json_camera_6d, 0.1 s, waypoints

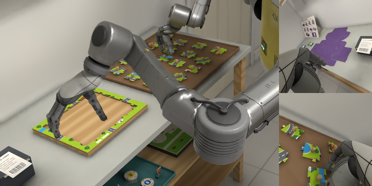R 113 -182 2056, 10 85 51, -48 -41 78, 18, tips 15 25 122, 18 72 123, 6 47 80, -11 43 71. L -152 72 1172, 10 85 52, 93 -27 25, 104, tips 9 10 133, 25 -112 135, 6 -113 135, -11 -113 131. Base. Camera 1764, -10 -85 -52
{"right": {"position": [0.113, -0.182, 2.056], "rotation": [-0.874, 0.320, -0.365, -0.476, -0.414, 0.776], "gripper": 0.018, "thumb": [0.015, 0.025, 0.122], "index": [0.018, 0.072, 0.123], "middle": [0.006, 0.047, 0.080], "ring": [-0.011, 0.043, 0.071]}, "left": {"position": [-0.152, 0.072, 1.172], "rotation": [-0.347, -0.458, 0.818, 0.932, -0.266, 0.247], "gripper": 0.104, "thumb": [0.009, 0.010, 0.133], "index": [0.025, -0.112, 0.135], "middle": [0.006, -0.113, 0.135], "ring": [-0.011, -0.113, 0.131]}, "base": [0.000, 0.000, 0.000]}

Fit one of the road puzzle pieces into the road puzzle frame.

{"right": {"position": [0.114, -0.176, 2.061], "rotation": [-0.876, 0.322, -0.359, -0.472, -0.419, 0.776], "gripper": 0.014, "thumb": [0.016, 0.029, 0.122], "index": [0.017, 0.071, 0.123], "middle": [0.007, 0.047, 0.080], "ring": [-0.011, 0.043, 0.071]}, "left": {"position": [-0.152, 0.072, 1.172], "rotation": [-0.341, -0.458, 0.821, 0.934, -0.261, 0.243], "gripper": 0.104, "thumb": [0.009, 0.010, 0.133], "index": [0.025, -0.112, 0.135], "middle": [0.006, -0.113, 0.135], "ring": [-0.011, -0.113, 0.131]}, "base": [0.001, 0.000, 0.001]}
